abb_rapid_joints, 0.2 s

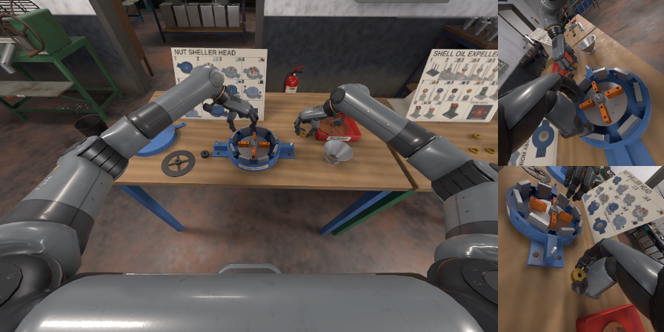R joints 47 58 -44 86 91 -59 -32, 651 -232 60, 0 1 -100, 54 84 0, 21, tips 17 26 123, 25 65 125, 6 62 124, -13 42 57. L joints 60 37 -47 82 91 -69 -38, 631 25 106, 0 -5 -100, -13 99 -5, 56, tips 17 -11 123, 27 -83 124, 6 -83 125, -13 -40 65. Torso joints 628. Base. Head 0 54. Camera 123 0 553, 58 0 -81, 0 -100 0
T_ROB_R: MoveAbsJ [47.3,57.9,-44.1,85.6,91.2,-59.1,-31.9], vmax, fine, tool0;
T_ROB_R: g_MoveTo 21.0;
T_ROB_R: Set_thumb [16.5,26.2,123.2];
T_ROB_R: Set_index [25.2,65.2,125.2];
T_ROB_R: Set_middle [5.6,62.2,124.4];
T_ROB_R: Set_ring [-13.5,42.2,56.7];
T_ROB_L: MoveAbsJ [59.7,37.1,-46.5,81.6,90.9,-69.1,-37.9], vmax, fine, tool0;
T_ROB_L: g_MoveTo 56.1;
T_ROB_L: Set_thumb [17.0,-10.6,123.2];
T_ROB_L: Set_index [26.9,-83.3,124.4];
T_ROB_L: Set_middle [5.6,-83.1,124.6];
T_ROB_L: Set_ring [-13.1,-40.1,65.4];
Set_torso [627.8];
Set_base [0.0,0.0,0.0];
Set_head [0.1,54.3];

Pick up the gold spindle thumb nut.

T_ROB_R: MoveAbsJ [47.2,57.9,-44.1,85.6,91.2,-59.1,-32.0], vmax, fine, tool0;
T_ROB_R: g_MoveTo 6.0;
T_ROB_R: Set_thumb [20.6,54.4,113.1];
T_ROB_R: Set_index [24.2,47.4,119.1];
T_ROB_R: Set_middle [5.6,48.8,118.6];
T_ROB_R: Set_ring [-13.3,41.4,57.1];
T_ROB_L: MoveAbsJ [52.9,46.2,-44.4,93.6,87.5,-65.6,-28.1], vmax, fine, tool0;
T_ROB_L: g_MoveTo 58.0;
T_ROB_L: Set_thumb [17.0,-9.1,124.0];
T_ROB_L: Set_index [27.2,-84.0,124.4];
T_ROB_L: Set_middle [5.6,-83.3,124.5];
T_ROB_L: Set_ring [-13.3,-40.2,65.8];
Set_head [0.2,54.3];
